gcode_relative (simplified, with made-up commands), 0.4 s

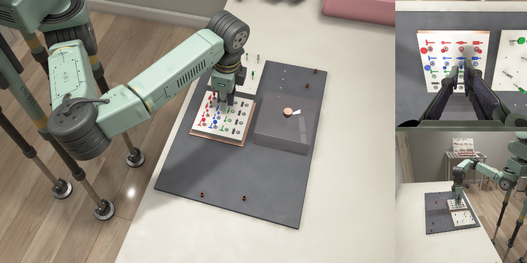R 635 42 844, -3 -1 -100, -10 100 0, 10. Base. Camera 856 -524 1628, -27 48 -83, 92 40 -6

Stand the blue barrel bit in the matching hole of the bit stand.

G91 G1 X-0.1 Y0.5 Z11.3 A0.0 B0.0 C0.0 S18.0
